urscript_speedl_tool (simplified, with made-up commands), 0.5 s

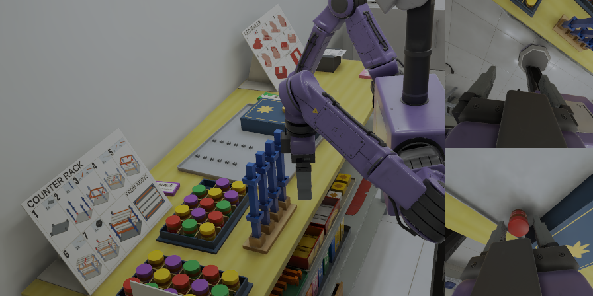R 179 986 1767, 0 100 0, -38 0 93, 59. L 107 688 1037, 0 100 0, 12 0 99, 94. Base. Camera 1035, -5 49 87, 99 11 0

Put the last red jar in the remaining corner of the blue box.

right: speedl(in_tool([0.000, 0.000, -0.006, 0.00, 0.00, 0.00]), a=5)
right: rq_move(169)
left: speedl(in_tool([0.000, 0.000, 0.000, 0.00, 0.00, 0.00]), a=5)
left: rq_move(0)
set_base([0.000, 0.000, 0.000])
